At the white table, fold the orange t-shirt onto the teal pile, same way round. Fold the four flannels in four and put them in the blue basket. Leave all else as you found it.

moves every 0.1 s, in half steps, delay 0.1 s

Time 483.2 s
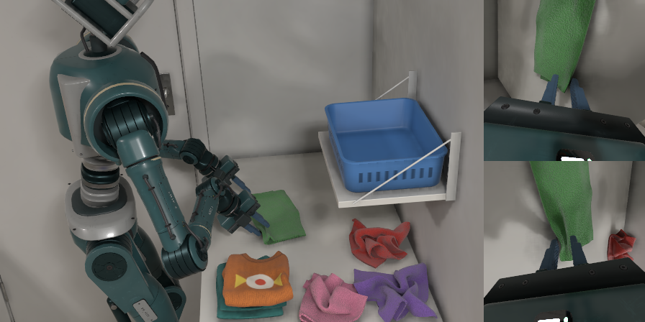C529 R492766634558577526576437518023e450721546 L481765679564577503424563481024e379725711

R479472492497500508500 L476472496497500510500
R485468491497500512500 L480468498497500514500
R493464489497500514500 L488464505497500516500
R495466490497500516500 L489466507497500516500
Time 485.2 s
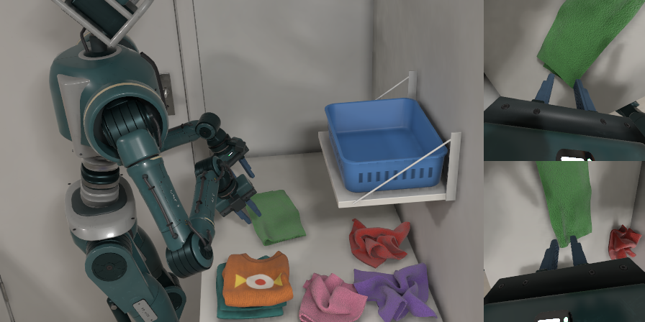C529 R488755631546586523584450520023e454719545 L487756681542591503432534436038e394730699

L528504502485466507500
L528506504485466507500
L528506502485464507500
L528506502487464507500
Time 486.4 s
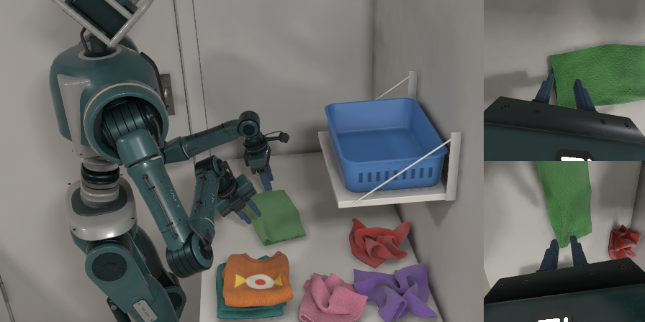C529 R488755631546586523584450520023e454719545 L504761684520598506493507401038e420727685

L526516502491464511500e544484506
L526516502491464509500e542484502
L526518504493464509500e541482494
L522514502493470509500
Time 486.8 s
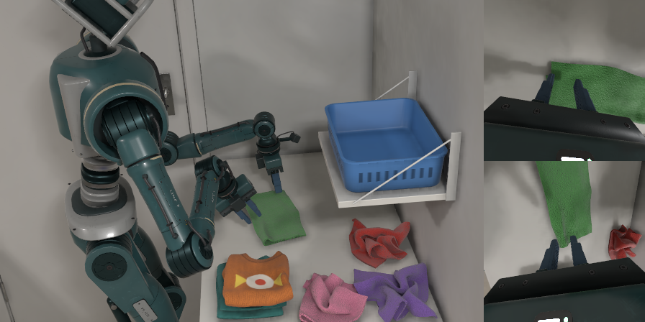C529 R488755631546586523584450520023e454719545 L509765684511599504519501402038e429724685

L516510501495480506500
L508504501498490502500
hold
L500500500
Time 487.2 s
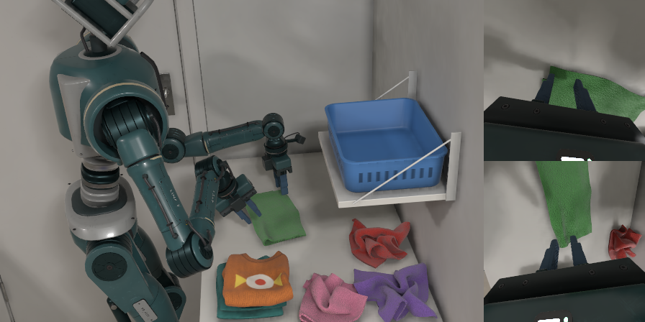C529 R488755631546586523584450520023e454719545 L511766684508600502528500404038e432722684

L500500500500500500500
hold
L500502498
L500506498
L500512498
L500514496
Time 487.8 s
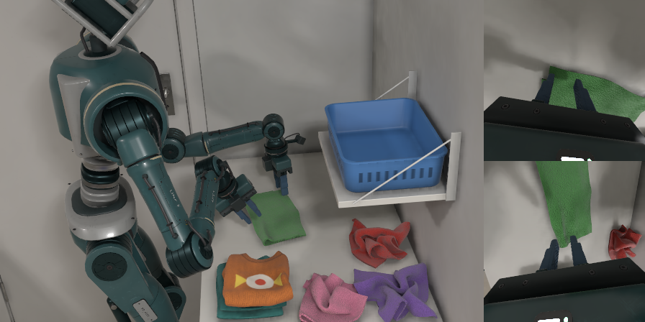C529 R488755631546586523584450520023e454719545 L511767684508600502528500404038e432722684

L500514496
L500514496
L500512496
L500508496
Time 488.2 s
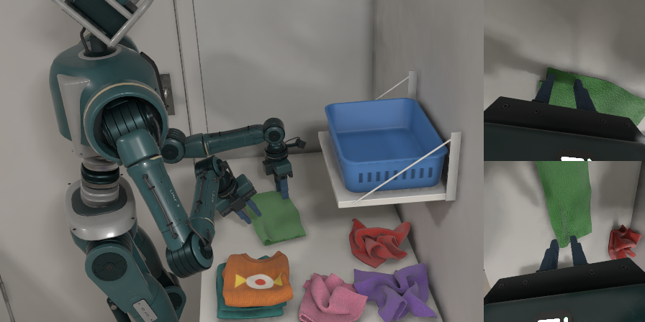C529 R488755631546586523584450520023e454719545 L511770683508600502528500404038e432722683

hold
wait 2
L500502500
L500504500
L500508500
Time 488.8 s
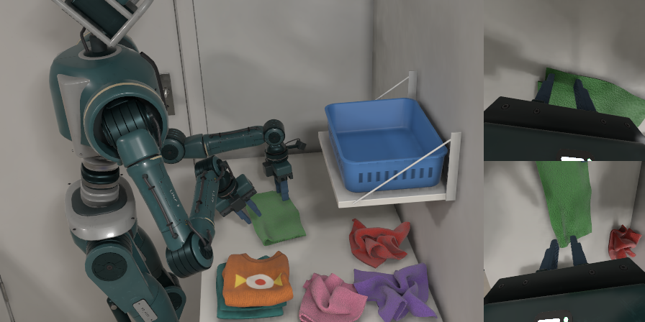C529 R488755631546586523584450520023e454719545 L511771683508600502528500404038e432722683

L500508500
L500508502
L500508502
L500508500
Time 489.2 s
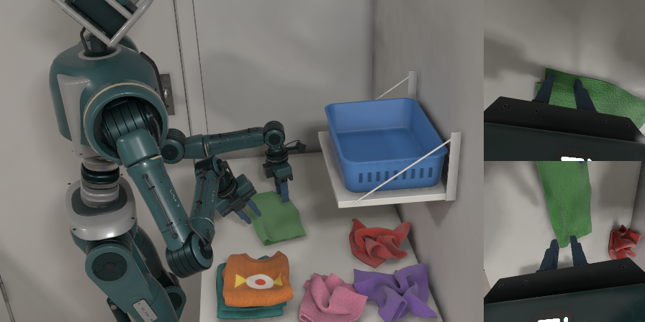C529 R488755631546586523584450520023e454719545 L511772683508600502528500404038e432722683

hold
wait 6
L500506502500500500497
hold
hold
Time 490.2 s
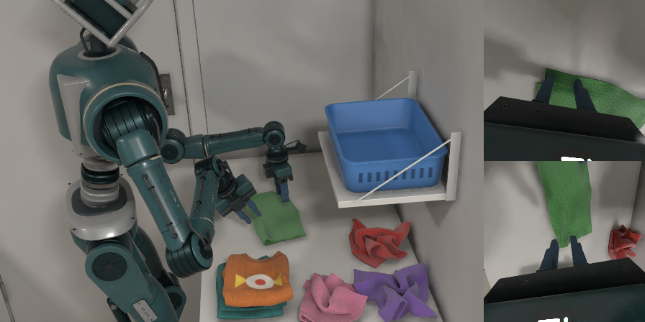C529 R488755631546586523584450520023e454719545 L512772683508600502528500404036e432722683

L500506500500500500497
hold
L500508500500500500497
hold
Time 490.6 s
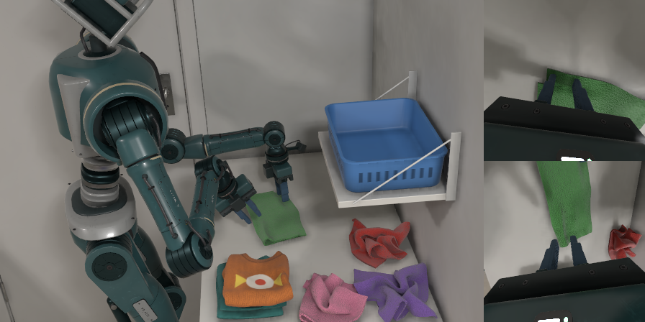C529 R488755631546586523584450520023e454719545 L512772683508600502528500404031e432722683

L498506500500500500497
hold
L498508500500500500497
hold
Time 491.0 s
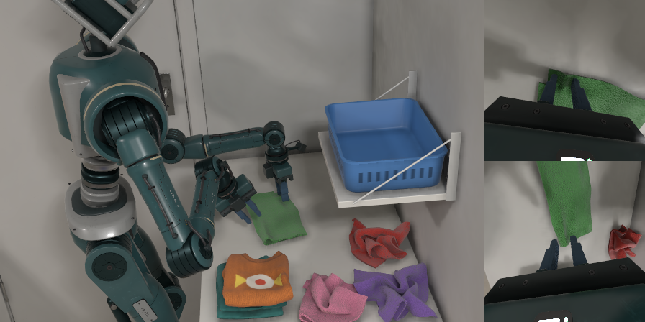C529 R488755631546586523584450520023e454719545 L512772683509600503528500404025e432722683

L498506502500500502497
L498508502
L498508500500500500497
hold
